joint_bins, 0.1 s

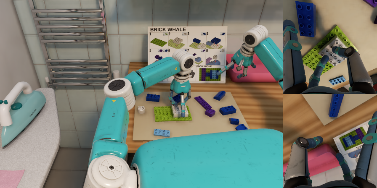R joints 75 49 -23 82 58 -113 23, 603 -322 136, 35 -2 -94, 93 13 34, 46, tips 0 -29 124, 96 0 109, 0 30 123, -93 0 112. L joints 100 16 -63 65 -92 99 -25, 507 -29 56, 2 -1 -100, -7 -100 1, 15, tips 0 16 124, 87 0 116, 0 -12 122, -88 0 115. Torso joints 300. Base. Camera -261 229 667, 81 -10 -58, -13 -99 -1

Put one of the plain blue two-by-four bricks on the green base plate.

128 128 128 128 128 128 128 92 128 128 128 128 128 128 128 128 128 128 128 128 122 135 134 136 120 124 150 92 128 128 128 128 128 128 128 128 128 128 128 128 128 128 128 128
